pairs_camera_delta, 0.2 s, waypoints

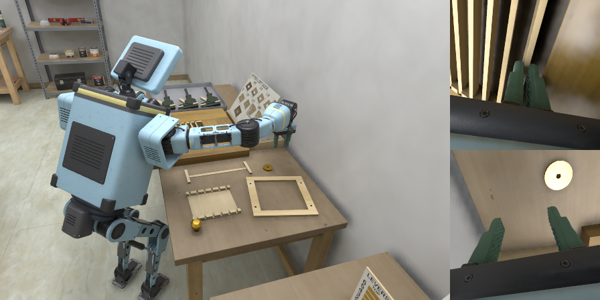R 292 -28 1509, -5 84 55, -94 15 -31, 58. L -314 -103 1733, 45 67 59, -85 53 5, 6. Base. Camera 1712, 4 -84 -54

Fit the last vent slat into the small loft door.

L: position x=-1 y=+0 z=+0 grip=+15 | base forward=+0 left=+0 turn_left=+0.0
